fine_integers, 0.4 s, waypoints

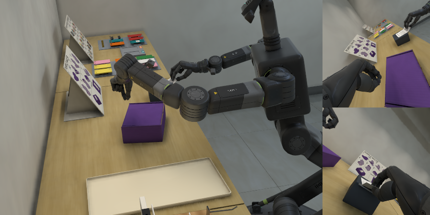R 483 -388 898, 75 14 -64, 63 11 77, 0, tips 15 40 123, 23 51 125, 6 54 123, -10 42 57, -22 41 52. L 646 61 987, 2 -17 -98, -44 88 -17, 0, tips 16 -45 123, 24 -53 125, 6 -50 125, -10 -41 60, -21 -40 55. Base. Camera 319 1759 1643, 10 -92 -38, -99 -8 -8
48334,-38810,89774,15689,18750,8786,0,1537,4044,12276,2317,5085,12456,600,5431,12339,-959,4182,5732,-2166,4149,5187,64647,6107,98652,6988,-30338,2748,0,1605,-4452,12260,2406,-5318,12528,560,-5008,12507,-1015,-4118,6013,-2119,-4007,5462,0,0,0

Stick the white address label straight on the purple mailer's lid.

48096,-38867,94922,15678,18752,8771,0,1634,4511,12126,2196,4590,12265,601,5290,12268,-1011,4240,5612,-2144,4168,5143,64590,6128,98695,6992,-30345,2754,0,1652,-4504,12245,2303,-5165,12505,557,-4847,12420,-984,-4144,5940,-2146,-3998,5409,-13,1,-3
